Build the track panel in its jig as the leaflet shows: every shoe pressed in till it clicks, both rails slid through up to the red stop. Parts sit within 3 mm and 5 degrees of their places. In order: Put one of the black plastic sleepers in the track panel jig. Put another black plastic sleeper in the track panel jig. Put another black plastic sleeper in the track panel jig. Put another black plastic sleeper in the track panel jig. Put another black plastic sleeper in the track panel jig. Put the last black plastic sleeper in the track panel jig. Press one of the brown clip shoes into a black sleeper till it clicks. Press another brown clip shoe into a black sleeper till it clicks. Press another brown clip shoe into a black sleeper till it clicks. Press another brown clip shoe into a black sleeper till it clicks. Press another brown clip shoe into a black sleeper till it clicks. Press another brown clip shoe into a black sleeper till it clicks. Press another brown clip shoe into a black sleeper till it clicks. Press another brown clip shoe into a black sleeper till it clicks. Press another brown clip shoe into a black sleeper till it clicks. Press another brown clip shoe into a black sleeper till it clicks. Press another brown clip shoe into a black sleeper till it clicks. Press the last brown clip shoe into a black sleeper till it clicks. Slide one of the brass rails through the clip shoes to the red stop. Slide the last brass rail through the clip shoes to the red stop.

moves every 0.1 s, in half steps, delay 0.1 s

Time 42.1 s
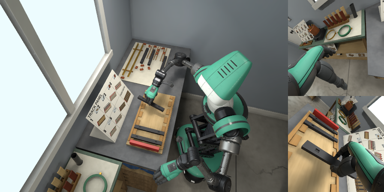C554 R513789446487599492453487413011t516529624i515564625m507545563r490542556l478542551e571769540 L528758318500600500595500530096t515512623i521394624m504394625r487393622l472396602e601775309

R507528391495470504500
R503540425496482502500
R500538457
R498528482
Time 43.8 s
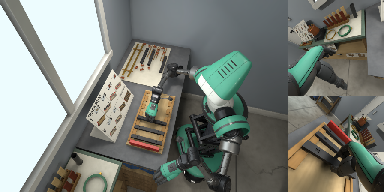C554 R515803421488598486475484405011t515529624i515564625m507545563r490542556l478542551e559781524 L528758318500600500595500530096t515512623i521394624m504394625r487393622l472396602e601775309

R502512508499502487500
R504506512505502493500
R503504507516502494500
R499504497524500492500
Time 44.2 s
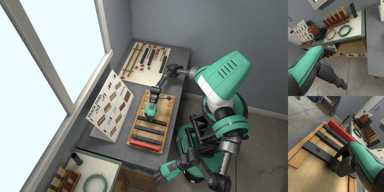C554 R515804422496599486472485405010t515530624i515565625m507545563r490542556l478542551e560781524 L528758318500600500595500530096t515512623i521394624m504394625r487393622l472396602e601775309

R499506494523500494500
R499504494517500497500
R499502497508502498500
hold
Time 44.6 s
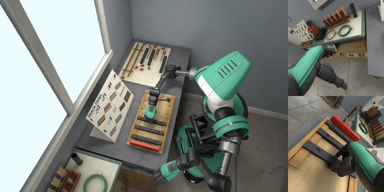C554 R515805422500600500472500404010t515531624i515565625m507545563r490542556l478542551e555779519 L528758318500600500595500530096t515512623i521394624m504394625r487393622l472396602e601775309

hold
R500500500t501509498i501489497r500501500
R500498500t500503499i500496499
Rt500499500i500501500r500499500
R500496500i500502500r500499500
R502494501t500499500i500502500
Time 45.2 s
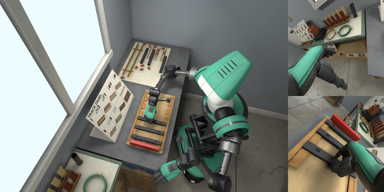C554 R515805422500600501471501404012t515529624i515566625m507545563r490542556l478542551e554779518 L528758318500600500595500530096t515512623i521394624m504394625r487393622l472396602e601775309

R502490501t500498500i500502500
R500484500t500494500i500505500m500499502r500500501l500499501
R500476500t500494500m500499505r500498503l500499503e493484500
R501462506i500503500m500498507r500499506l501498506
